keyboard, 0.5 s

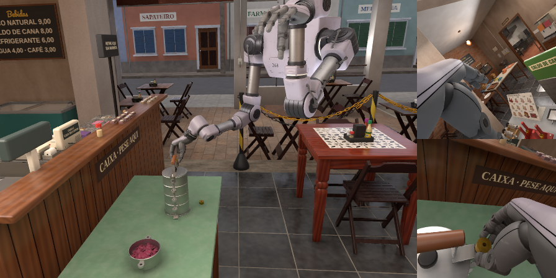R -180 578 1427, -15 96 -22, -81 0 59, 21, tips 15 29 124, 22 65 126, 5 65 125, -12 42 56, -27 39 51. L 165 13 837, -40 82 -40, 62 57 54, 96, tips 15 12 123, 26 -105 124, 5 -106 125, -16 -106 122, -40 -102 103. Base. Camera 1601, -1 31 95, 100 3 0

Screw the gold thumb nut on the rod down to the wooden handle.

R> w1 q55 z3 thumb 0 -2 0 index 0 2 0 middle 0 2 0
